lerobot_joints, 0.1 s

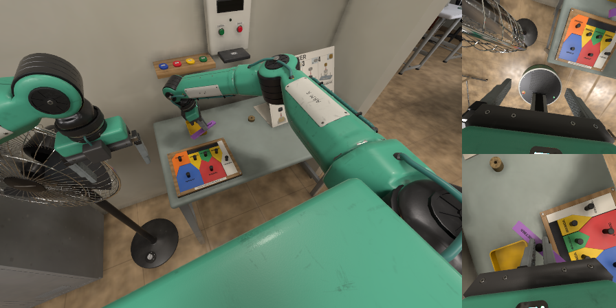R joints 87 15 -109 60 -94 92 -32, 710 -187 93, -11 -37 -92, -97 23 3, 14. L joints 89 34 -76 121 96 -102 88, 454 97 296, 0 0 -100, 0 -100 0, 110. Torso joints 630. Camera 124 -32 654, 55 -27 -79, -44 -90 0
{"right_j1.pos": 86.9, "right_j2.pos": 15.4, "right_j3.pos": -108.9, "right_j4.pos": 59.6, "right_j5.pos": -93.7, "right_j6.pos": 91.6, "right_j7.pos": -31.8, "right_grip.pos": 13, "left_j1.pos": 89.1, "left_j2.pos": 33.9, "left_j3.pos": -76.3, "left_j4.pos": 120.9, "left_j5.pos": 96.1, "left_j6.pos": -101.8, "left_j7.pos": 87.6, "left_grip.pos": 100, "t1.pos": 630.1}

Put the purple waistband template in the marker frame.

{"right_j1.pos": 85.1, "right_j2.pos": 16.4, "right_j3.pos": -105.4, "right_j4.pos": 61.7, "right_j5.pos": -87.5, "right_j6.pos": 94.9, "right_j7.pos": -9.7, "right_grip.pos": 0, "left_j1.pos": 89.1, "left_j2.pos": 33.9, "left_j3.pos": -76.3, "left_j4.pos": 120.9, "left_j5.pos": 96.1, "left_j6.pos": -101.8, "left_j7.pos": 87.6, "left_grip.pos": 100, "t1.pos": 630.1}
